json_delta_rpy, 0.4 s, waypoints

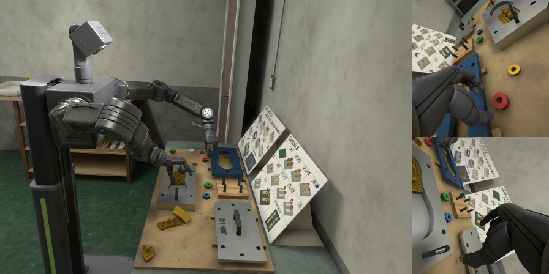R 449 -144 148, 45 -11 -89, 76 58 31, 40, tips 13 4 105, 13 75 105, 5 37 63, -8 34 55, -18 33 50. L 563 299 63, 0 0 -100, -26 97 0, 38, tips 12 -14 104, 20 -65 105, 5 -65 105, -8 -34 55, -18 -33 50. Base. Camera 482 -1164 714, 4 93 -36, 100 -2 6

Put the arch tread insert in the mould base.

{"right": {"position": {"x": -26.9, "y": -64.6, "z": -50.5}, "rotation": {"roll": -23.2, "pitch": -9.3, "yaw": 28.0}, "grip": 0.40, "thumb": {"thumb_x": 0.0, "thumb_y": 4.0, "thumb_z": 0.0}, "index": {"index_x": 0.0, "index_y": -7.3, "index_z": -0.1}, "middle": {"middle_x": 0.0, "middle_y": -0.2, "middle_z": 0.3}, "ring": {"ring_x": -0.7, "ring_y": 0.0, "ring_z": 0.0}, "little": {"little_x": 0.3, "little_y": 0.0, "little_z": 0.4}}, "left": {"position": {"x": -0.4, "y": -0.9, "z": 0.7}, "thumb": {"thumb_x": 0.2, "thumb_y": -0.4, "thumb_z": 0.0}, "index": {"index_x": 0.0, "index_y": 0.4, "index_z": 0.0}, "middle": {"middle_x": 0.0, "middle_y": -0.1, "middle_z": 0.0}, "ring": {"ring_x": 0.0, "ring_y": 0.0, "ring_z": -0.5}, "little": {"little_x": 0.2, "little_y": -0.2, "little_z": -0.2}}, "base": {"forward": 0.0, "left": 0.2, "turn_left": 0.0}}
